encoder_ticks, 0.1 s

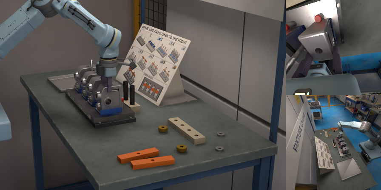R joints -5 48 -61 93 23 80 91, 525 -277 135, 0 0 -100, 0 -100 0, 51. Torso joints 520. Base. Camera -64 -1854 707, 40 86 -33, 91 -42 0
1987,2598,1348,3101,2308,2956,3079,51,520,0,0,2048

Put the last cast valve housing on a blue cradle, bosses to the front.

1987,2599,1349,3101,2309,2955,3079,61,520,0,0,2048
